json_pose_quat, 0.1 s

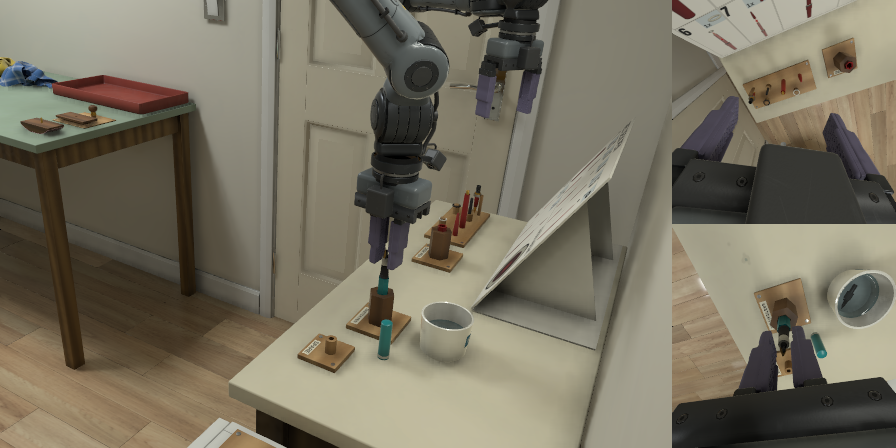R 371 -113 119, 0 0 -100, 91 42 0, 19. L 205 246 273, 0 0 -100, 0 -100 0, 94. Base. Camera 992 -581 518, -78 47 -41, 50 87 6
{"right": {"position": [0.371, -0.113, 0.119], "rotation": [0.001, 0.538, 0.843, -0.001], "gripper": 0.019}, "left": {"position": [0.205, 0.246, 0.273], "rotation": [0.000, 1.000, 0.000, 0.000], "gripper": 0.094}, "base": [0.000, 0.000, 0.000]}

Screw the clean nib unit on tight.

{"right": {"position": [0.370, -0.113, 0.119], "rotation": [0.001, 0.526, 0.851, 0.000], "gripper": 0.001}}
